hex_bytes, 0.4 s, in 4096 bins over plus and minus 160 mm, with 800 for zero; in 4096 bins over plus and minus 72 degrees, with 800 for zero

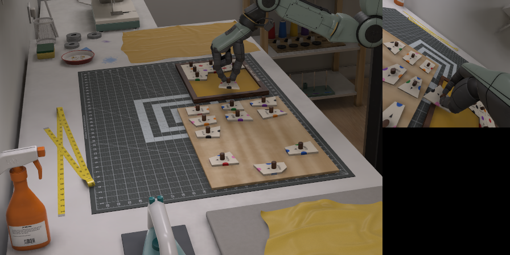R 82 720 1843, 0 100 -1, -100 0 -10, 0, tips 20 43 148, 22 69 149, 8 54 76, -13 51 68. Base. Camera 795, -2 44 90, 100 5 0

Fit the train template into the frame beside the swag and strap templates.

4238518048027FDBAAFFF800800800800800800800800800800800800800800800
